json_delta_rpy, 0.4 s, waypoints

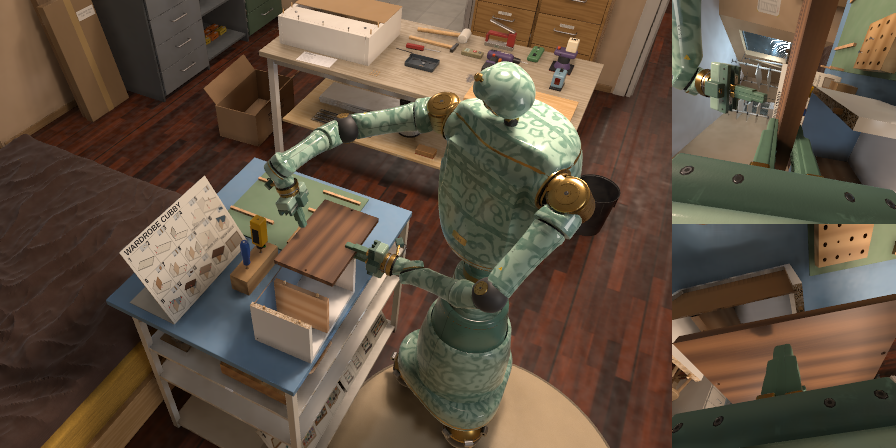R 515 -316 294, -17 25 -95, -85 -53 2, 0. L 426 -185 242, 48 -88 1, 2 0 -100, 16. Base. Camera 1160 861 1562, -40 -61 -69, -84 55 0

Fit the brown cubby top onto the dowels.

{"right": {"position": {"x": -3.8, "y": -1.5, "z": 2.0}, "rotation": {"roll": 0.0, "pitch": -0.3, "yaw": 0.0}}, "left": {"position": {"x": -4.2, "y": -1.5, "z": 3.6}, "rotation": {"roll": -0.9, "pitch": -0.8, "yaw": 0.0}, "grip": 0.00}, "base": {"forward": 39.6, "left": 18.0, "turn_left": -0.4}}
